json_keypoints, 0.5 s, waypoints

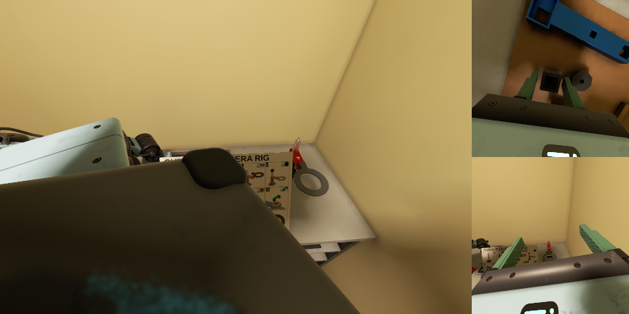R 379 -63 1371, 52 85 -7, 84 -50 20, 110. L 101 675 836, 11 27 -96, 93 -36 1, 48. Base. Head 57 43. Camera 112 70 1399, 39 61 -69, 84 -54 0
{"right": {"points": [316.2, -164.8, 1379.4, 324.4, -30.3, 1358.1, 433.7, -95.6, 1384.2]}, "left": {"points": [87.9, 643.1, 950.5, 132.7, 663.3, 835.9, 69.4, 687.6, 835.5]}, "base": [0.0, 0.0, 0.000], "head": [1.002, 0.756]}

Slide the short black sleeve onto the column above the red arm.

{"right": {"points": [316.2, -164.9, 1378.6, 324.7, -30.3, 1357.4, 433.6, -95.7, 1385.2]}, "left": {"points": [87.8, 643.0, 951.0, 110.2, 671.8, 836.3, 91.5, 678.9, 836.2]}, "base": [-0.7, 0.4, 0.000], "head": [1.000, 0.755]}
